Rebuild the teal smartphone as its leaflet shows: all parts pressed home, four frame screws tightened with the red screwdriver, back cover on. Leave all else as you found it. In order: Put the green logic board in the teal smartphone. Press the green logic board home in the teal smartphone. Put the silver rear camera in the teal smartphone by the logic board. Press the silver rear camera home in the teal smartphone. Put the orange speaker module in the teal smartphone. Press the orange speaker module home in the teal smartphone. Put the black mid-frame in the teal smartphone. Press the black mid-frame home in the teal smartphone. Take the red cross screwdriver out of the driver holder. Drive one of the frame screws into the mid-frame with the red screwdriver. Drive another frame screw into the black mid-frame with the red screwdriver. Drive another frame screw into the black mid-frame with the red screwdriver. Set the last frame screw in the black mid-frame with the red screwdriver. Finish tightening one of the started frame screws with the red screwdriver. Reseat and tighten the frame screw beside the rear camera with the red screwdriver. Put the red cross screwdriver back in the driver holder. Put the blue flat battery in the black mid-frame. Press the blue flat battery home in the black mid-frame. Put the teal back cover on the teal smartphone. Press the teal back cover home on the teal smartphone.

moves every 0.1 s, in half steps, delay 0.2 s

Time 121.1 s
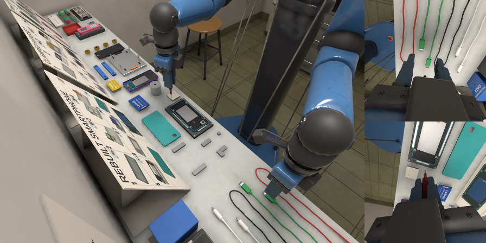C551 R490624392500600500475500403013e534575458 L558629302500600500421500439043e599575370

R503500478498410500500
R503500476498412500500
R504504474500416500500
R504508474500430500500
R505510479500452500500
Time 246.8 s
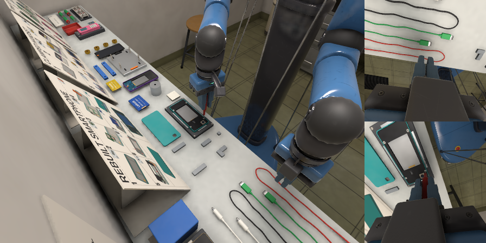C551 R519630373500600501599500515013e533575451 L561625304500600500438500578007e601575372

hold
hold
R502498500
hold
R500500500500492500500
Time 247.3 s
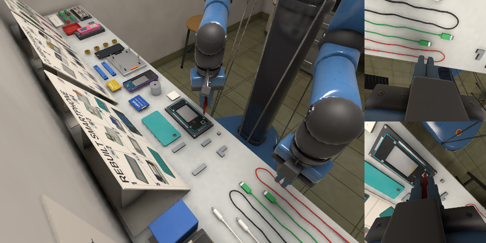C551 R519628373500600501600500504013e533575451 L561625304500600500438500578007e601575372

R500504500500450500500
R500508500500406500500
R500506500500388500500
R500502500500384500500
R500500500500384500500
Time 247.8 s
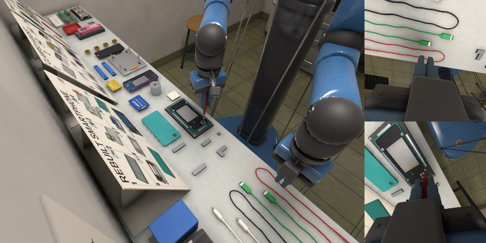C551 R519629373500600501587500550013e533575451 L561625304500600500438500578007e601575372

R500500500500384500500
R500500500500384498500
R500500500500392498500
R500504500500434500500
R500506500500486500500
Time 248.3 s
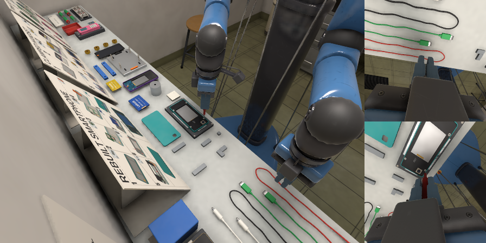C551 R519629372500600500495500600013e533575451 L561625304500600500438500578007e601575372

R500504500500546500500
R500504500500594500500
R500504502500614500500
R500502502500618500500
R500502502500620500500
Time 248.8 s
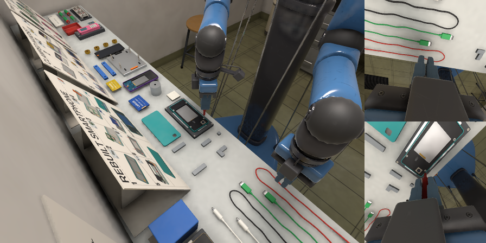C551 R519630372500600500533500595013e533575451 L561625304500600500438500578007e601575372

R500502500500612500500
R502494500500570500500
R502486500500526500500
R500488500
hold
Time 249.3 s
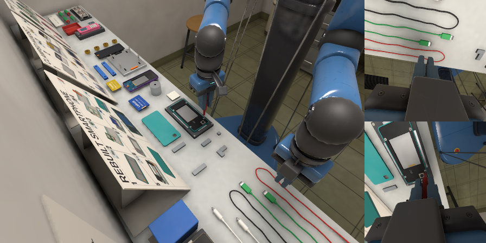C551 R519629373500600500589500546013e533575451 L561625304500600500438500578007e601575372

hold
R490486510500498500500
R474474523
R454476541500498500500
R436482558500494500500
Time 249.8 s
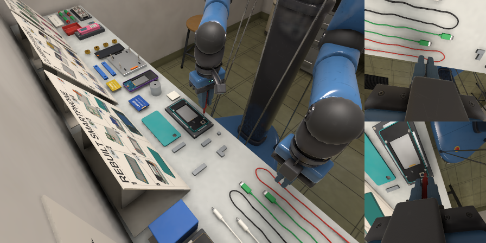C551 R516625375500600500589500546013e533575453 L561625304500600500438500578007e601575372

R424486565500492500500
R419488568502492502500
R419490568502492502500
R419490568502490502500
R421490569502490502500
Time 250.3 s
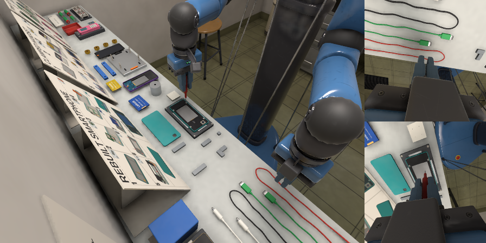C551 R498622390500600500586500552013e536575460 L561625304500600500438500578007e601575372

R421488569502492502500
R429492562502494500500
R437494552502496500500
R455498537502496502500
R472502525
